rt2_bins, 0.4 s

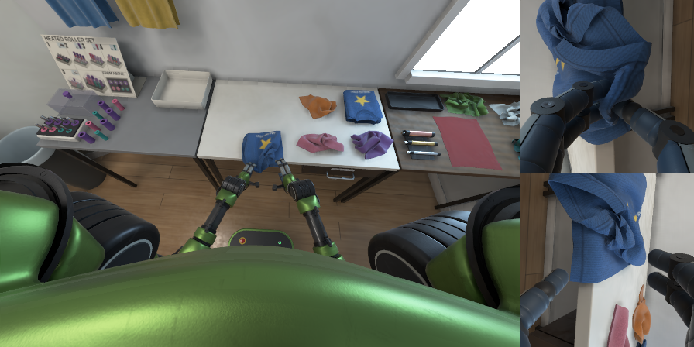R 465 -76 830, 84 35 -41, 38 16 91, 72, tips 0 -45 146, 12 44 147, -12 45 147. L 495 64 778, 87 -31 -38, -36 13 -92, 0, tips 0 9 146, 12 -4 148, -12 -5 147. Base. Head 3 66. Camera 91 3 1600, 41 2 -91, 5 -100 0

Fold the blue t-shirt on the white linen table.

0 143 136 123 128 128 128 161 128 134 127 128 123 127 128 123 127 128 128 128 128 128 128 255 128 128 128 128 128 128 128 128 128 128 128 128 128 128
